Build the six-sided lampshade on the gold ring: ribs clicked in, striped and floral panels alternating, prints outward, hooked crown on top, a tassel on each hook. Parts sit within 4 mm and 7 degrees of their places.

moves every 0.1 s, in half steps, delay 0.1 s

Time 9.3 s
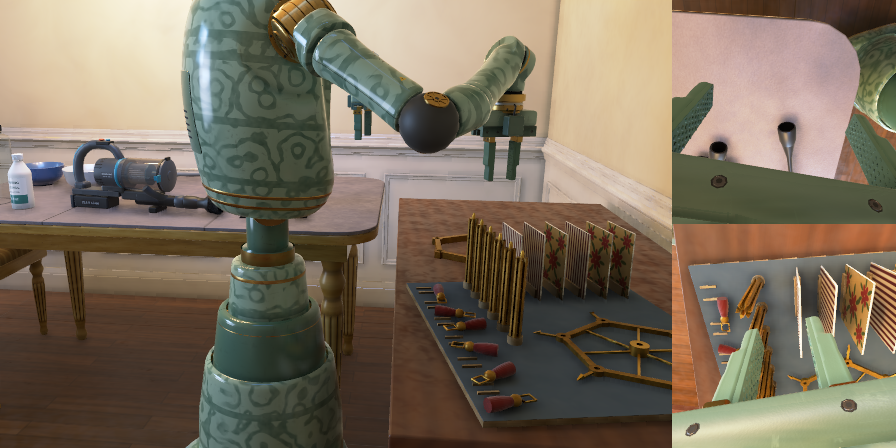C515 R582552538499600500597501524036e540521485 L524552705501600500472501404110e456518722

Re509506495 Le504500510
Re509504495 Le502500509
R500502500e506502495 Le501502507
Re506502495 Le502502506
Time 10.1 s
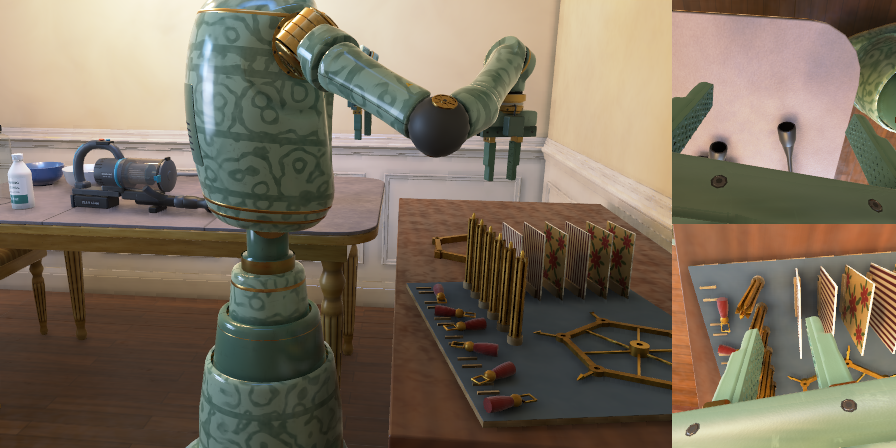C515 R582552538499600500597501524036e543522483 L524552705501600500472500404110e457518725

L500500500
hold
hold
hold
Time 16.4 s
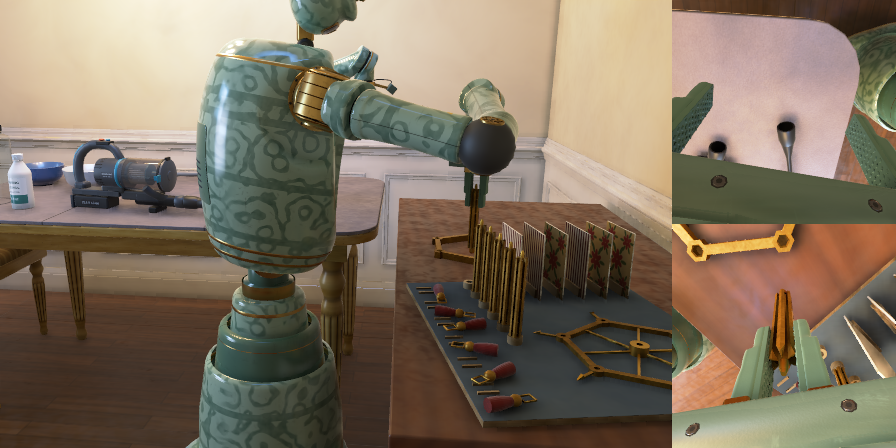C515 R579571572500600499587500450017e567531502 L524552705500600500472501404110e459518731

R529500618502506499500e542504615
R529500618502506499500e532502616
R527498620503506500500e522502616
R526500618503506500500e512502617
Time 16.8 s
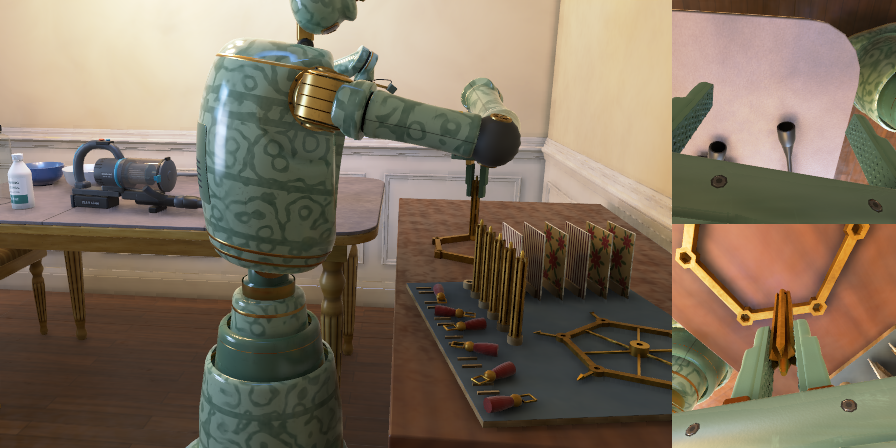C515 R585571597499600499584500446017e575531528 L524552705500600500472501404110e459518731

R529500618502508499500e502498618
R527500614503508497500e492498616
R525502605503506497500e484498609
R521506591502506499500e478498596
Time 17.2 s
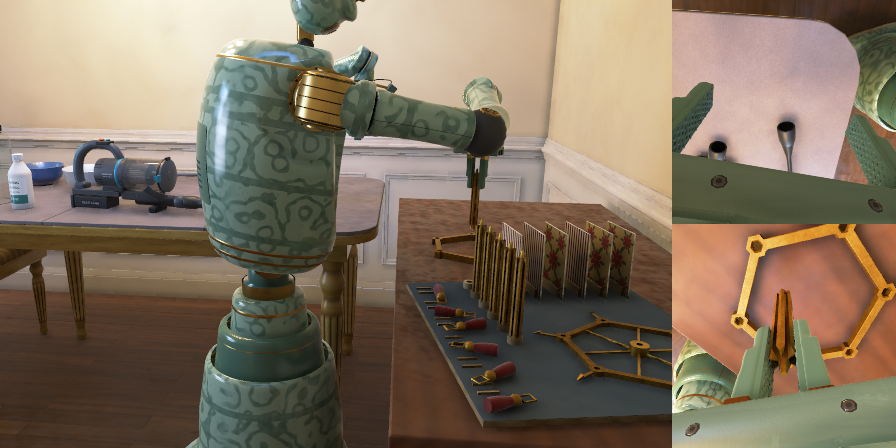C515 R591571622499600499582500442017e574530553 L524552705500600500472501404110e459518731

R515514563
R510518533
R505514512 L499498498
R503506503
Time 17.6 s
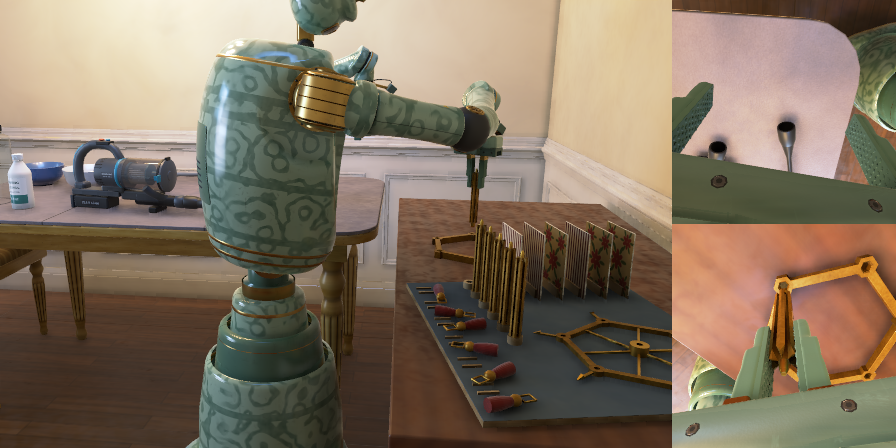C515 R593574631500600499581500441017e570531564 L524552705500600500472500404110e459518731

hold
hold
R502512499502500499500
R502522499
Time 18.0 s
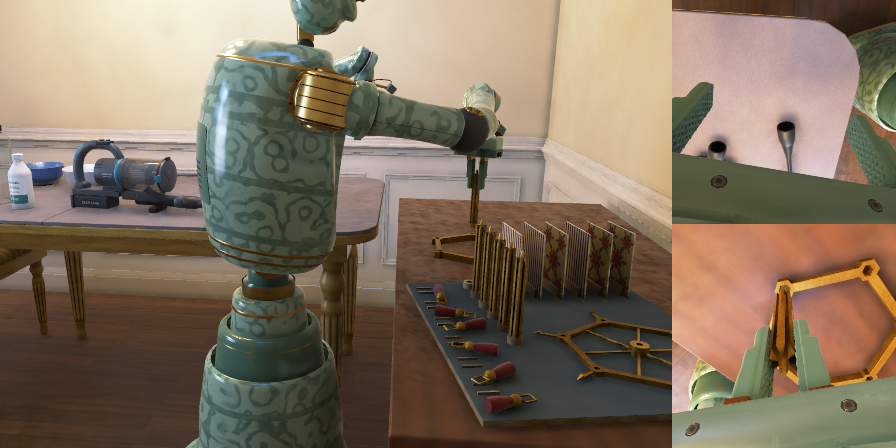C515 R593575631500600500581500441017e570531564 L524552705500600500472500404110e459518731

R502524499
R500520500
R497518500
R499516498
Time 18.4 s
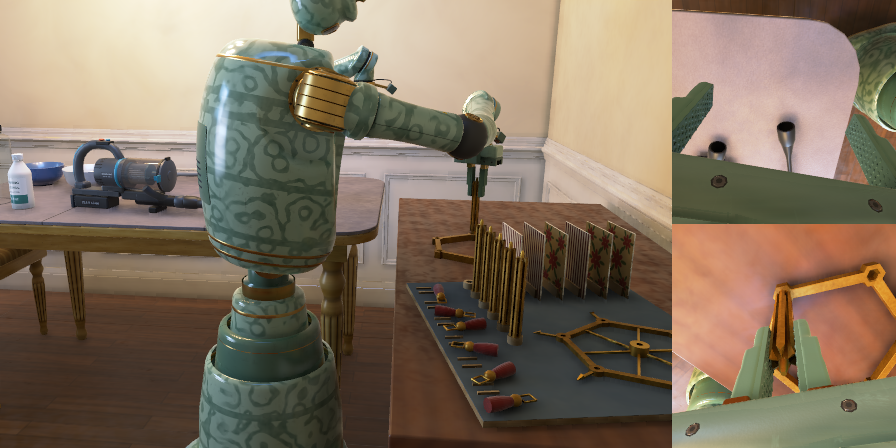C515 R593580631500600500581500441017e569534563 L524552705500600500472500404110e459518731

R502514499
R500516500
R500522500
R502526499
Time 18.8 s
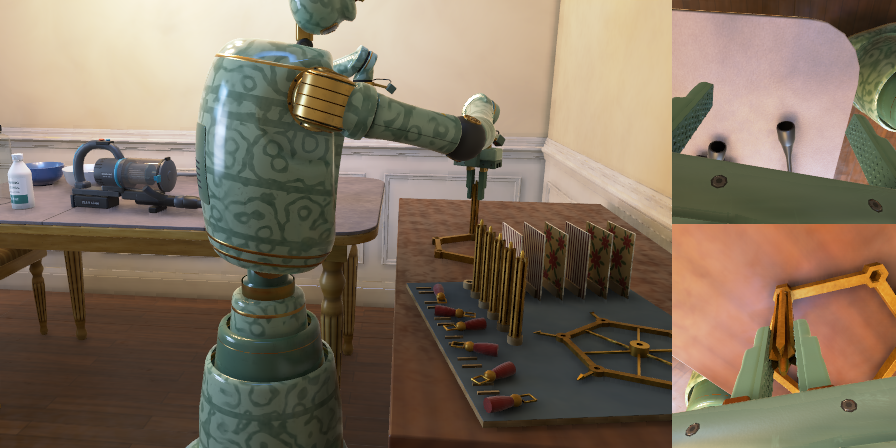C515 R593581631501600500581500441017e569535564 L523552705501600500472501404110e459518731

hold
hold
R500518500
R500510500
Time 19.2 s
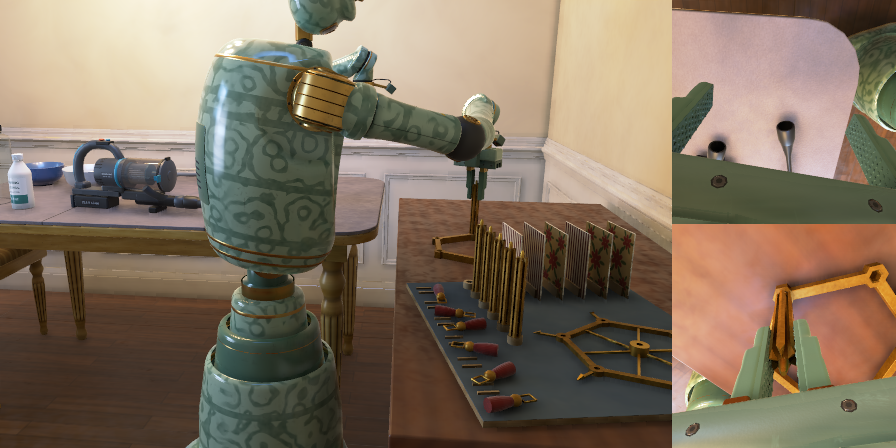C515 R593581631501600500581500441017e569535564 L523552705501600500472500404110e459519731

R500502500
R500498500
R500496500
hold
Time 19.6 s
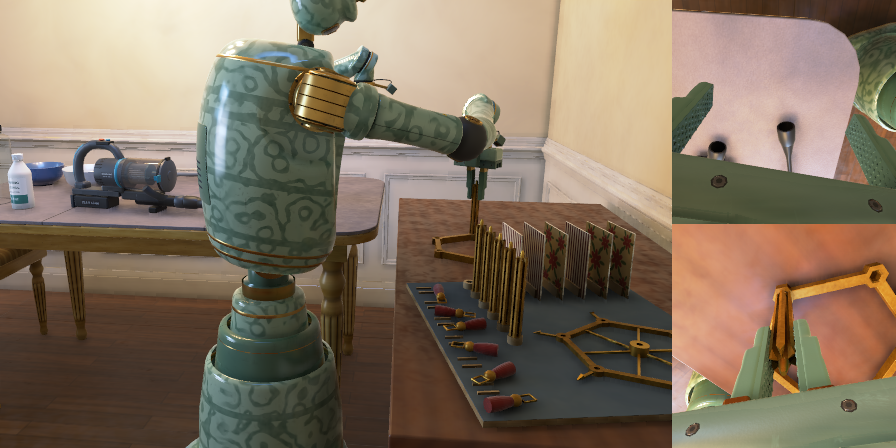C515 R594581632500600501581500441017e569535563 L524552705500600500472500404110e459518731

hold
R499498498500500500519
hold
hold
hold
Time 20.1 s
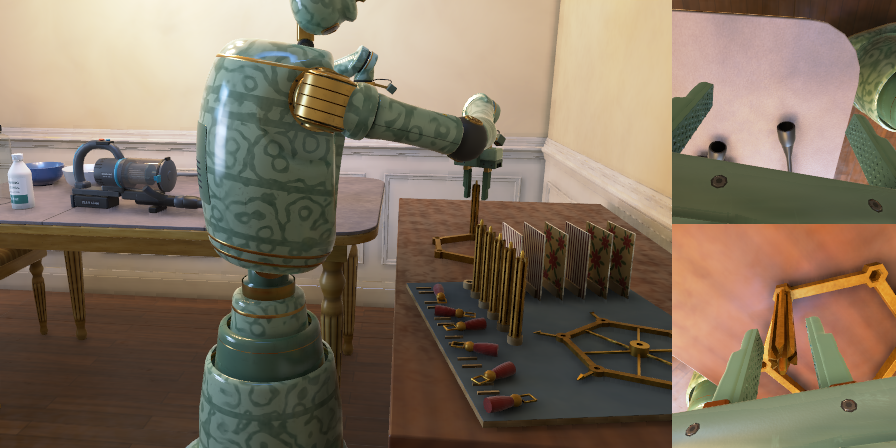C515 R594581631500600501581500441036e569535563 L524552705500600500472500404110e459518731

R500490500
R500472500
R500444500
R500416497
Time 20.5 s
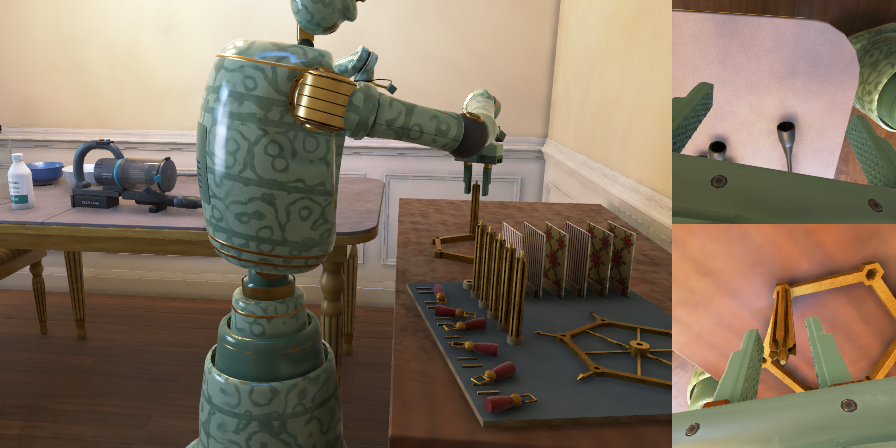C515 R594575631500600501581500441036e570531563 L524552705500600500472500404110e459518731

R494416471500506500500
R483446425500518500500
R478476389498526501500e528488383
R475494373498528501500e519496369
